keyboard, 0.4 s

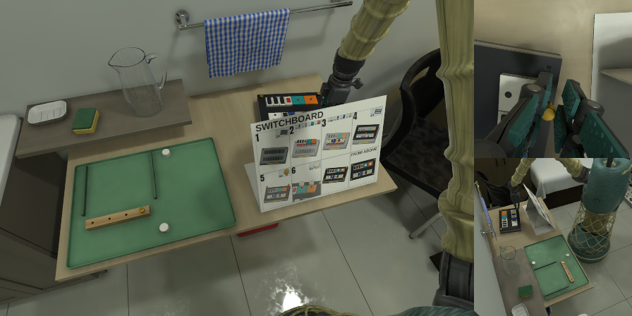R 326 698 672, -1 100 -1, -6 -1 -100, 14. Base. Camera 800, 0 82 57, 100 0 0

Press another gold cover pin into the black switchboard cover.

> d29 f7 w7 e2 x8
